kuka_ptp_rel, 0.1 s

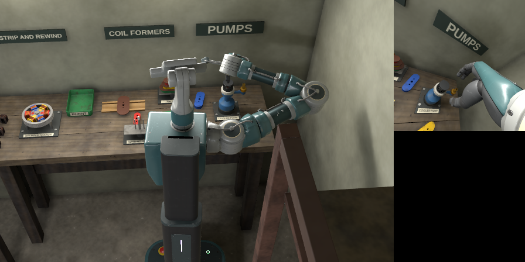R joints 106 64 -84 136 58 -90 82, 480 -178 271, 26 -1 -97, 95 -20 25, 60, tips 14 9 125, 24 85 126, 7 84 125, -10 40 66, -21 39 60. Torso joints 652. Base. Camera -1061 -72 1545, 69 1 -73, 3 -100 1

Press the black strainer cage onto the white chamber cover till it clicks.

END
